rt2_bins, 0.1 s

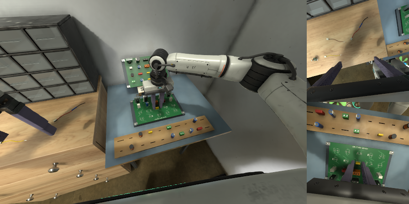R 490 -81 897, 0 0 -100, -12 99 0, 28. L 330 350 1036, 0 0 -100, 0 -100 0, 128. Base. Head -8 49. Camera 147 -11 1330, 65 -9 -75, -14 -99 0

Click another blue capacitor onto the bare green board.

0 123 119 134 128 128 128 200 128 128 128 128 128 128 0 128 128 128 128 128
